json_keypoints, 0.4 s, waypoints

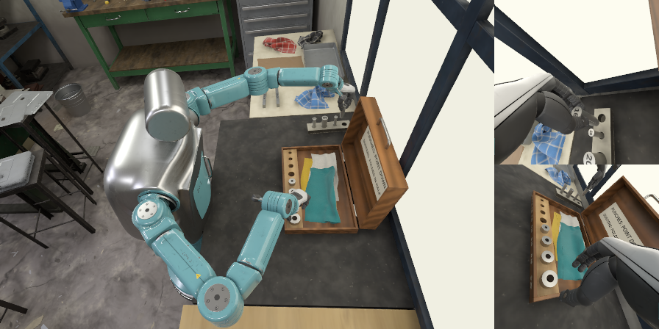R 493 -114 133, -1 0 -100, 64 77 0, 51, tips 15 14 125, 21 79 126, 4 80 126. L 730 395 149, 0 0 -100, -78 -63 0, 12, tips 15 -32 125, 21 -58 126, 4 -58 126. Base. Camera 461 -613 1005, -13 63 -77, 99 5 -12
{"right": {"points": [493.5, -114.1, 252.6, 470.1, -141.3, 132.8, 515.4, -87.1, 132.5], "thumb": [14.7, 13.9, 124.6], "index": [20.6, 79.1, 126.0], "middle": [4.2, 79.9, 125.7]}, "left": {"points": [729.1, 395.2, 269.0, 717.2, 385.5, 149.0, 741.9, 405.3, 149.1], "thumb": [14.8, -31.7, 124.6], "index": [20.9, -58.2, 126.2], "middle": [4.0, -58.4, 125.7]}, "base": [0.0, 0.0, 0.000]}

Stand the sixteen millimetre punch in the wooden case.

{"right": {"points": [493.2, -114.0, 252.7, 469.7, -141.4, 132.9, 515.3, -86.9, 132.5], "thumb": [14.8, 13.8, 124.6], "index": [20.6, 79.3, 126.0]}, "left": {"points": [602.0, 306.9, 269.9, 592.9, 303.3, 149.9, 611.6, 310.2, 149.9], "thumb": [17.7, -49.5, 118.6], "index": [20.6, -45.9, 121.9], "middle": [4.4, -52.6, 123.3]}, "base": [-0.1, -0.1, 0.000]}
